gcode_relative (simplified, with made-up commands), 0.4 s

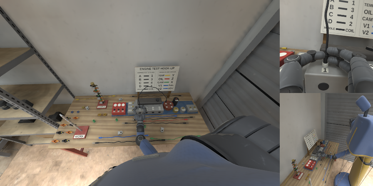R 668 -214 113, 95 -30 0, -30 -95 5, 5, tips 0 -15 158, 15 11 160, -15 13 159. Base. Camera 124 -29 988, 62 -22 -75, -33 -94 0

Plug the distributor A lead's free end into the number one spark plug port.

G91 G1 X0.5 Y-0.1 Z-0.5 A0.0 B0.0 C0.0 S21.9
M100 (thumb) 0.0 -23.6 10.6
M100 (index) 0.0 25.3 8.2
M100 (middle) 0.0 20.2 7.6
